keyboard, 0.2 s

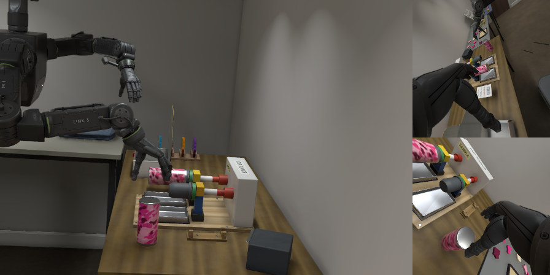R -122 429 1366, 4 100 -7, 95 -1 30, 79, tips 12 -7 104, 18 85 106, 3 85 105, -10 85 102, -23 85 88. L -284 294 1904, -4 100 -1, -50 -1 87, 81, tips 12 21 98, 18 -99 98, 3 -100 100, -11 -100 96, -23 -96 80. Base. Camera 624, 2 22 98, 100 -9 0

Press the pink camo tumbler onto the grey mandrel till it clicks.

R> d2 f11 s4 i3 e4 j1
